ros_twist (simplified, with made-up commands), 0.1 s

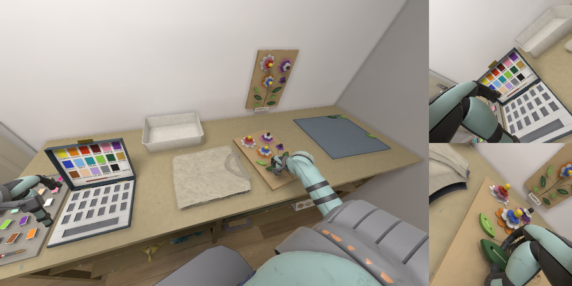R 314 -528 27, 0 0 -100, 87 -49 0, 14, tips 14 21 91, 15 56 92, 6 38 53. L 419 206 253, 0 0 -100, -100 0 0, 81, tips 13 10 103, 18 -89 104, 3 -90 105. Base. Head -30 40. Camera 113 -43 607, 60 -38 -70, -50 -87 5

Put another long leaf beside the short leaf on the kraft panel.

right_twist: {linear: {x: 0.000, y: -0.007, z: -0.020}, angular: {x: 0.00, y: 0.00, z: 0.00}}
right_gripper: {position: 0.000}
right_thumb: {thumb_x: 0.000, thumb_y: 0.000, thumb_z: 0.000}
right_index: {index_x: 0.000, index_y: 0.000, index_z: 0.000}
right_middle: {middle_x: 0.000, middle_y: 0.000, middle_z: 0.000}
left_twist: {linear: {x: 0.000, y: 0.000, z: 0.000}, angular: {x: 0.00, y: 0.00, z: 0.00}}
left_gripper: {position: 0.081}
left_thumb: {thumb_x: 0.000, thumb_y: 0.000, thumb_z: 0.000}
left_index: {index_x: 0.000, index_y: 0.000, index_z: 0.000}
left_middle: {middle_x: 0.000, middle_y: 0.000, middle_z: 0.000}
cmd_vel: {linear: {x: 0.000, y: 0.000}, angular: {z: 0.00}}
head: {pan: 0.00, tilt: 0.00}
